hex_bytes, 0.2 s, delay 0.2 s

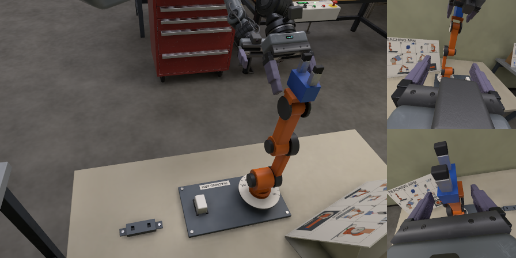R 253 365 504, 22 55 -81, -96 0 -27, 86. L 243 472 770, 9 0 -100, -100 0 -9, 94. Base. Camera 1558, 3 72 70, 100 -5 0

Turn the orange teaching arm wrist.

7FD7FB82C7F77FE805320800800800800800800000800800800
